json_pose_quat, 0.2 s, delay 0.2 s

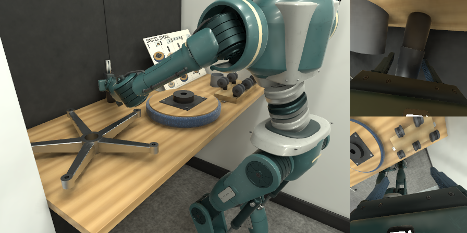R 296 -284 344, 0 0 -100, 0 -100 0, 110. L 730 220 88, 91 -33 -26, 35 94 0, 74. Base. Camera -375 756 507, 68 -58 -45, -65 -76 1
{"right": {"position": [0.296, -0.284, 0.344], "rotation": [0.000, 1.000, 0.000, 0.000], "gripper": 0.110}, "left": {"position": [0.730, 0.220, 0.088], "rotation": [0.600, 0.141, 0.781, -0.106], "gripper": 0.074}, "base": [0.000, 0.000, 0.000]}

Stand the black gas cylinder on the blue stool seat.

{"left": {"position": [0.730, 0.220, 0.089], "rotation": [0.600, 0.140, 0.781, -0.106], "gripper": 0.040}}
